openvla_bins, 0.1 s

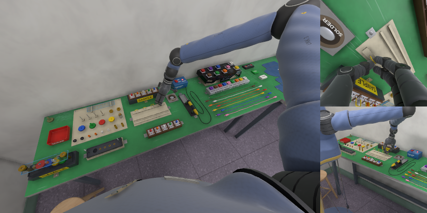R -5 -38 888, -28 67 69, -32 61 -73, 0, tips 0 -9 177, 15 10 178, -15 9 178. Base. Head -5 52. Camera 729, 0 -61 -79

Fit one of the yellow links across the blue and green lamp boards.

128 128 128 128 128 128 0 128 130 126 128 128 128 128 127 127 128 128 128 128 128
